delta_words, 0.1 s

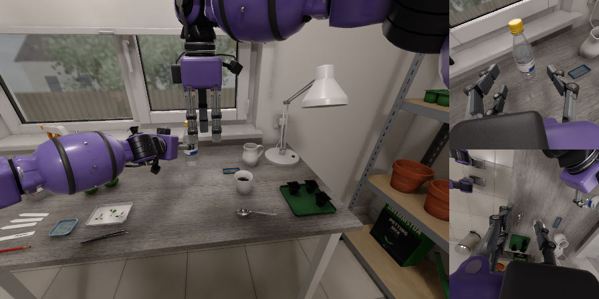R -51 177 427, -1 100 0, -14 0 99, 54. L -181 338 655, 17 42 89, 98 0 -19, 98. Camera 493, 0 48 88, 100 0 0

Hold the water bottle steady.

R right 0 L up 2 near 2 tipaway 0
